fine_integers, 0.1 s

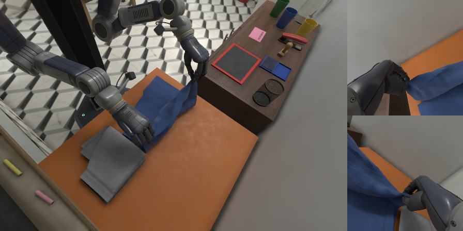R 511 14 92, 35 10 -93, 90 25 37, 0, tips 12 46 121, 17 61 125, 3 61 125, -13 54 122, -28 56 109. L 437 268 170, 30 -10 -95, -93 -26 -26, 0, tips 15 -47 121, 21 -57 126, 4 -54 124, -12 -50 122, -27 -52 109. Camera 685 -80 625, -31 36 -88, 60 79 12
51076,1366,9170,17483,22933,4376,0,1242,4608,12104,1726,6059,12537,292,6080,12539,-1250,5433,12183,-2766,5566,10922,43668,26844,17047,-23670,18481,-4520,0,1464,-4700,12124,2112,-5662,12561,431,-5420,12357,-1248,-4992,12190,-2720,-5225,10913

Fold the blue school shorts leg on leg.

50527,1156,9026,17458,22903,4399,0,2063,7579,10328,2005,3757,11570,489,4863,12021,-1233,5441,12136,-2759,5562,10923,42175,26520,16209,-23668,18475,-4500,0,2062,-7676,10309,1961,-3364,11447,466,-4618,11987,-1248,-5028,12189,-2709,-5223,10914
